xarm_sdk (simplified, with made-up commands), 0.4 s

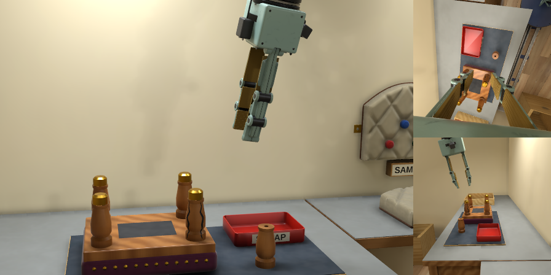R 621 -400 1106, 17 -18 -97, -5 98 -19, 56. Base. Camera 896 626 1268, -18 -97 -18, -98 18 1
arm.set_servo_cartesian([621.1, -400.0, 1106.5, -169.1, 8.8, -175.5])
arm.set_gripper_position(273)
base.move(0.0, 0.0, 0.0)

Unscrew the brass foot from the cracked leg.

arm.set_servo_cartesian([638.9, -398.5, 1101.7, -176.9, 11.6, -212.8])
